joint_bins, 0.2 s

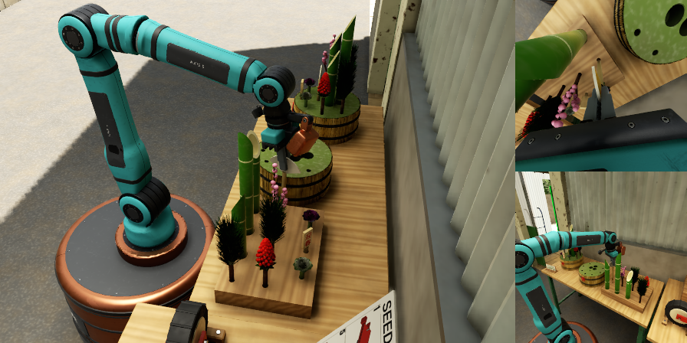R joints 19 -12 113 -2 70 13, 536 -176 232, 14 -9 -99, 53 85 0, 4. Camera 525 -1152 971, -5 79 -62, 100 6 0

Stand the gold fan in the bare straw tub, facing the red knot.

124 126 119 134 138 91 10
